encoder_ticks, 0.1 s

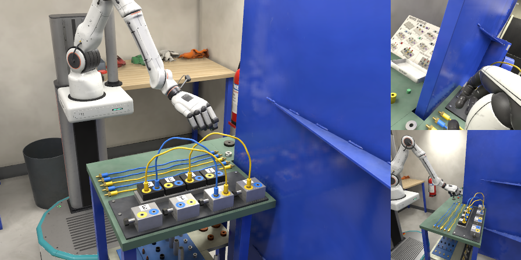R joints -38 23 129 24 -35 20, 551 385 131, 22 35 -91, 93 21 30, 12, tips 25 43 155, 25 91 157, 9 62 105, -14 57 93, -30 55 84. Torso joints 590. Base. Camera 1834 -303 787, -82 40 -41, 43 90 2
1616,2315,3516,2325,1649,2277,12,25,43,155,25,91,157,9,62,105,-14,57,93,-30,55,84,590,0,0,2048

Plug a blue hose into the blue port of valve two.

1595,2350,3524,2391,1627,2345,13,25,43,155,25,91,156,9,62,105,-14,58,93,-30,55,84,590,0,0,2048
